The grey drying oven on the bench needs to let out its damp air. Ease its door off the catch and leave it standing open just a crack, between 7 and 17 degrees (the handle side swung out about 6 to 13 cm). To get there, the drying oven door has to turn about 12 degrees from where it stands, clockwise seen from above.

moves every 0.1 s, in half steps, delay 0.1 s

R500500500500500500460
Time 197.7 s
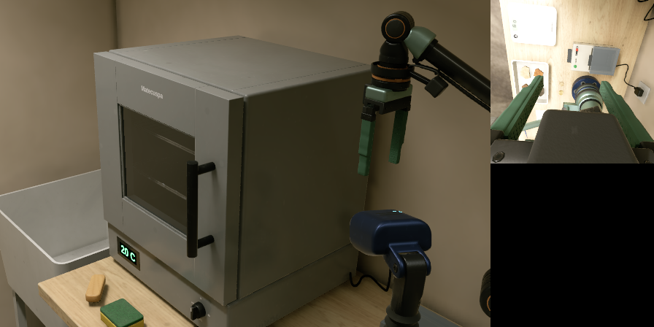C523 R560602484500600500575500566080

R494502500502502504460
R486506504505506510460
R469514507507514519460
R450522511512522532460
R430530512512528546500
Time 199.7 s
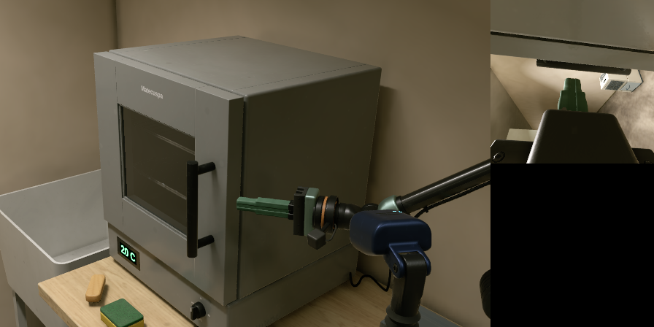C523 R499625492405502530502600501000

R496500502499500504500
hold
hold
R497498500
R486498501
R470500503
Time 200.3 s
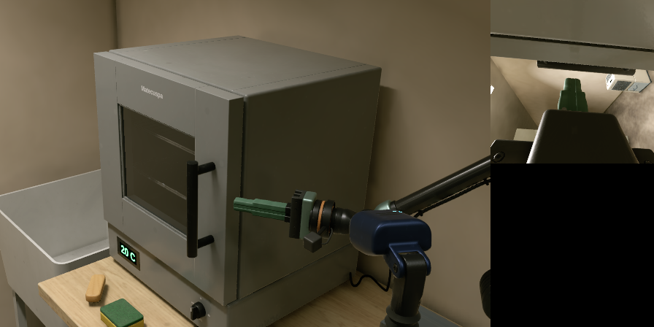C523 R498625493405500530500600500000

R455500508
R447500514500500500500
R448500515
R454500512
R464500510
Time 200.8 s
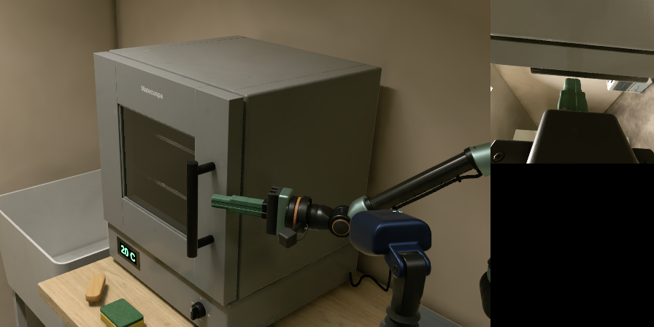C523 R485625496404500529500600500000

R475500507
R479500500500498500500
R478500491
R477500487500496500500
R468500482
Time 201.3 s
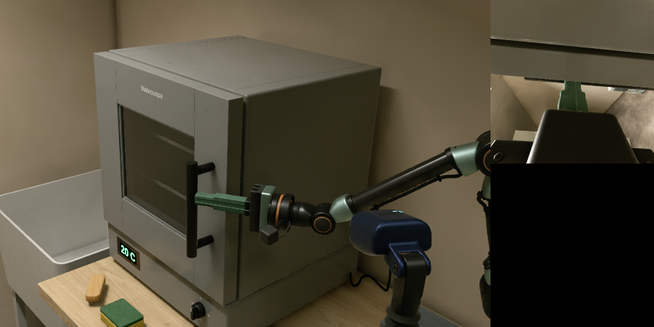C523 R480625497404500529500600500000

R460500475500494500500
R463500475500494500500
R460500472500494500500
R456500468500492500500
R452500467500492500500
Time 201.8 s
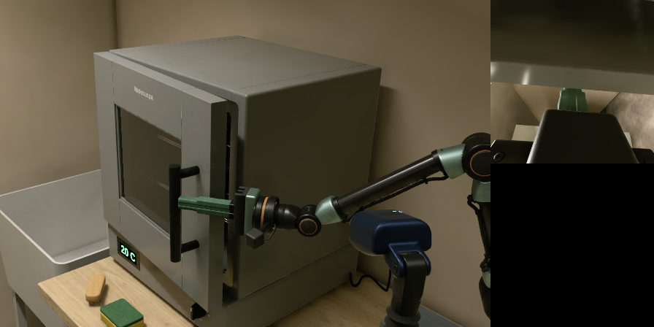C523 R470625491403500523500600500000

R453500471500494500500
R461500478500494500500
R471500485
R484500491
hold
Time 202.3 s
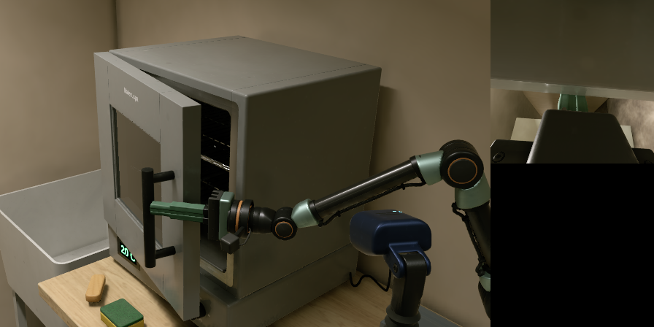C523 R460625485402500519500600500000

hold
hold
R505500494500500500500
R513500485500498500540
R533500481500498500540
R556500480500498500540
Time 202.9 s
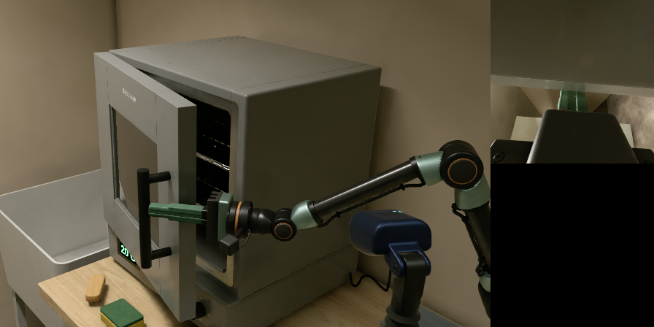C523 R462625483402500518500600500001

R578500476500498500540
R595500475500498500540
R598500478
R590502484
R569502489
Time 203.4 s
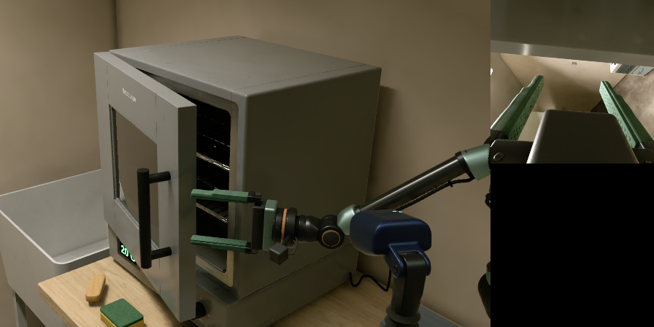C523 R485625477401500516500600500080

R549500493
R525500496
hold
hold
hold
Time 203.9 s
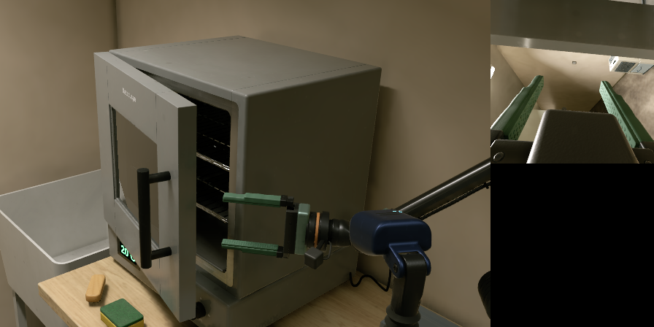C523 R493625475401500516500600500080

hold
hold
hold
hold
hold
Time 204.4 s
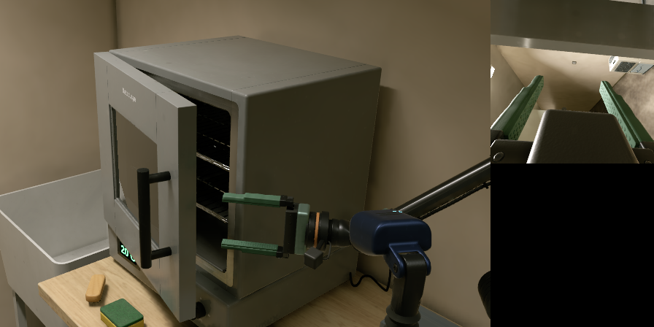C523 R493625475401500516500600500080

hold
hold
hold
hold
hold
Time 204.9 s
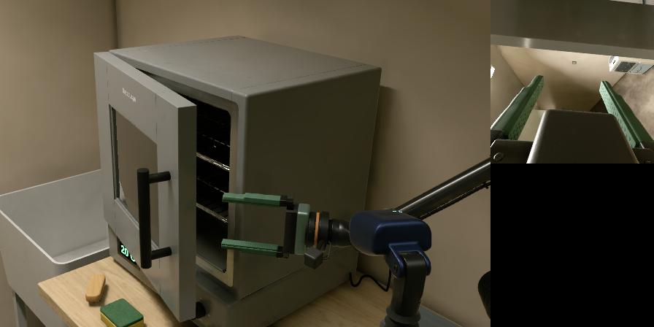C523 R493625475401500516500600500080

done
